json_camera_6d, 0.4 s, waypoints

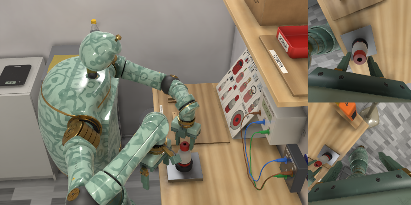R 8 231 1157, 2 78 63, -55 53 -64, 110. L 128 175 1479, 1 78 63, 88 29 -37, 50. Base. Camera 1216, -2 -78 -63
{"right": {"position": [0.008, 0.231, 1.157], "rotation": [0.835, 0.333, -0.438, -0.549, 0.533, -0.644], "gripper": 0.110}, "left": {"position": [0.128, 0.175, 1.479], "rotation": [0.474, -0.553, 0.685, 0.881, 0.291, -0.374], "gripper": 0.050}, "base": [0.000, 0.000, 0.000]}

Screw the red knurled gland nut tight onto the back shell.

{"right": {"position": [0.008, 0.231, 1.157], "rotation": [0.835, 0.332, -0.438, -0.549, 0.533, -0.644], "gripper": 0.110}, "left": {"position": [0.123, 0.122, 1.457], "rotation": [0.313, -0.599, 0.737, 0.950, 0.192, -0.247], "gripper": 0.103}, "base": [0.000, 0.000, 0.000]}
